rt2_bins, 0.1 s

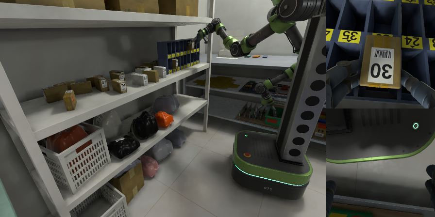R 32 -219 445, 0 0 -100, 100 0 0, 126, tips 0 -75 146, 12 74 147, -12 74 147. L 679 -237 1024, 78 -22 -59, 27 96 0, 44, tips 0 31 145, 12 -31 146, -12 -30 147. Base. Camera 302 1248 1114, 38 -83 -41, -92 -39 -6

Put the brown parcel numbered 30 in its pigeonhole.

0 128 128 128 128 128 128 0 128 128 128 128 128 128 128 128 128 128 128 128 128 128 128 163 128 130 128 128 126 128 128 126 128 128 128 128
